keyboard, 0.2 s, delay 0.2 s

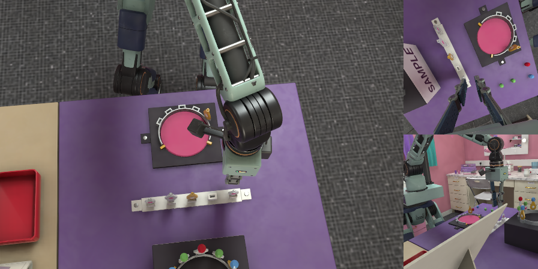R 101 852 269, 1 100 1, 4 -1 100, 24. Camera 947, 4 93 38, 100 -4 0

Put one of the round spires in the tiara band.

> d1 f4 s4 q1
